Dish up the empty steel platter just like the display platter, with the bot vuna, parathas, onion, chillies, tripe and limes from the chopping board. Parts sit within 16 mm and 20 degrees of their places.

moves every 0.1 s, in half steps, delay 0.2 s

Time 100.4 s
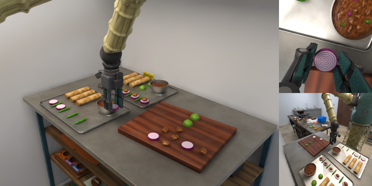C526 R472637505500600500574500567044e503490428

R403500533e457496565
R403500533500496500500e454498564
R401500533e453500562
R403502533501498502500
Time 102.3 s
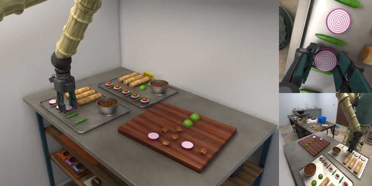C526 R418649523500600500570500572044e473499470

hold
R496512501
R497526503
R499526503
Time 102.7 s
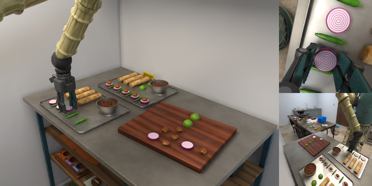C526 R418650523500600500570500571044e473499470

R500518500500498500509e499514504
Re501508502
hold
hold
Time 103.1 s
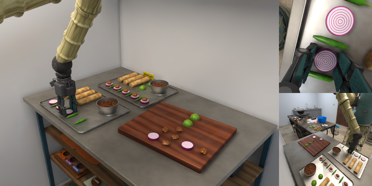C526 R418655524500600500569501572048e472502472

R498498501
R500480500
R503460497500500500508e508470485
R518442490e519460470
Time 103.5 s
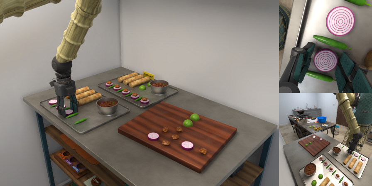C526 R418654524500600500569501572053e472502472

R535436480e531452456
R560444465500500500500e545454440
R581460453e558464428
R590476448e561478424
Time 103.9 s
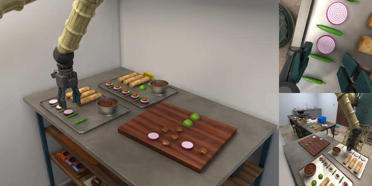C526 R424642520500600500569500572061e476493465

R594488447e557486426
R594496447e555492425
R593500445e554496423
R593500445e548496425
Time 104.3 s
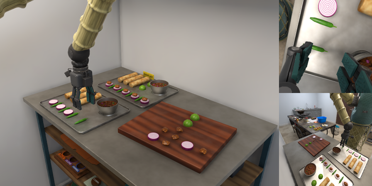C526 R444637509500600500569500572061e489487449

R594500447e547498421
R594500447e545502419
R593500445499498498500e540502419
R593500445e536502418
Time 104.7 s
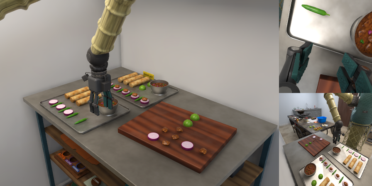C526 R465637497499600500569500572061e501487431

R593500445e533504417
R594498447e531510418
R594498447e527512419
R594502447e524512420
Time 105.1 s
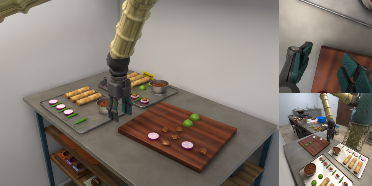C526 R486637484500600500569500573061e509488412

R592506448e521516425
R585510452e517518437
R573518459e513520451
R550524473
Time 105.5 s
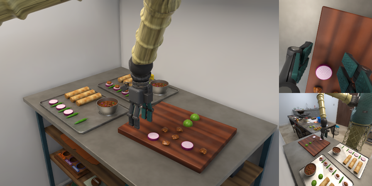C526 R507638473500600500569500573061e515491393

R530526483
R513516494
R501506497
hold
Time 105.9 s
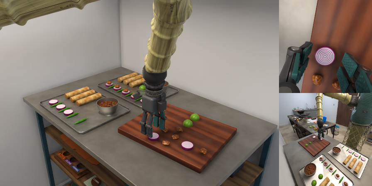C526 R517643467500600500569500573061e517496386

hold
hold
hold
R499498503
R497498503
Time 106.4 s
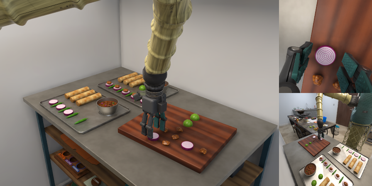C526 R517643467500600500569500573061e517496387

hold
hold
hold
R499514498
R499528498
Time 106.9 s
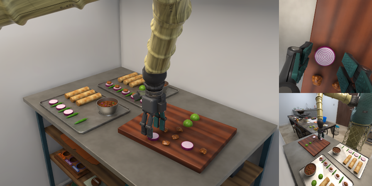C526 R517643467500600500569500573061e517496387

R499528498
R500520500
hold
R498500501
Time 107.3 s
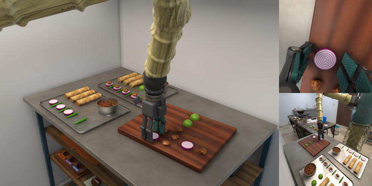C526 R517648467500600500569500573061e517498389

R498498501500500500482
hold
hold
hold
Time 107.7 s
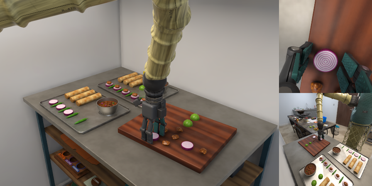C526 R517649467500600500569500573060e517499390

R498496501
R498480501e501492483
R493462504e499484479
R472452511
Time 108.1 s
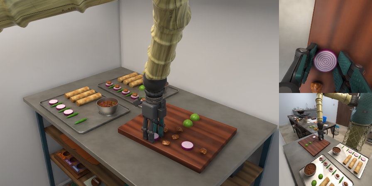C526 R517649467500600500569500573044e517499390

R451452523
R430462536e486468532
R414476544e483476554
R406488547e479480570
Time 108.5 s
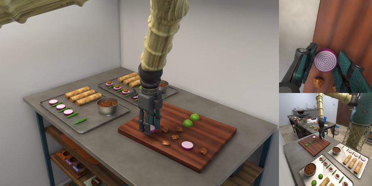C526 R512640469500600500569500573044e516493389

R404496547e478484577
R404498547e476488578
R404498547e472490579
R404500547e470494580
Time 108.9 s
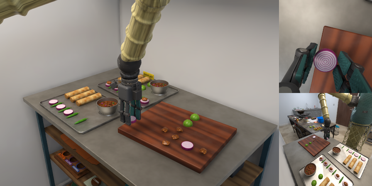C526 R492637479501600500569500573044e512488404

R404500547e467496579
R407498548e463496578
R406500547e460498577
R406500547e460500575
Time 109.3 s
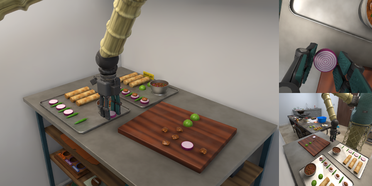C526 R471637490501600500569500573044e505486422

R406500547501502502500e454502577
R406508547e452510577
R410520545e452520577
R424532538e455530572
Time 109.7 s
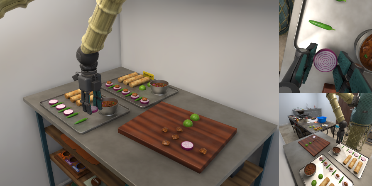C526 R450637501500600500569500572044e495486440

R442544528e464536561
R464546518e475538544
R485540507502500499500e489532525
R496522501e497518509
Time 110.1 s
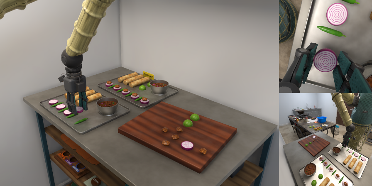C526 R433644509500600499569500572044e485492456

hold
hold
hold
hold
